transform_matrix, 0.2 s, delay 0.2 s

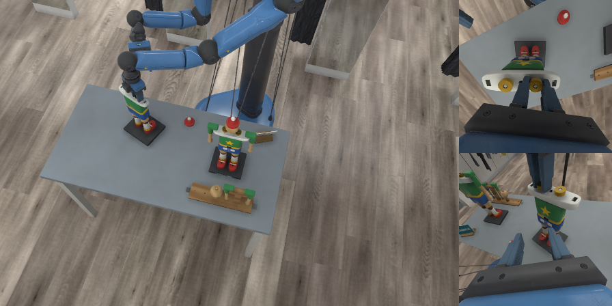R 492 -204 303, 49 67 -56, 81 -59 0, 50. L 611 -104 318, 0 0 -100, 6 100 0, 26. Base. Camera 1070 760 1637, -36 -27 -89, -68 74 5
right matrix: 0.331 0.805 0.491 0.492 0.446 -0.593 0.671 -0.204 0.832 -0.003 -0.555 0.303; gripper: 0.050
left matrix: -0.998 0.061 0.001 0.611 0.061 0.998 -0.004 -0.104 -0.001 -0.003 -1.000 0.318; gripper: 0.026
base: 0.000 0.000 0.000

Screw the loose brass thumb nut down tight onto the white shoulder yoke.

right matrix: 0.330 0.805 0.492 0.491 0.447 -0.593 0.670 -0.204 0.831 -0.002 -0.556 0.303
left matrix: -0.802 0.597 0.001 0.609 0.597 0.802 0.004 -0.102 0.001 0.003 -1.000 0.318; gripper: 0.000
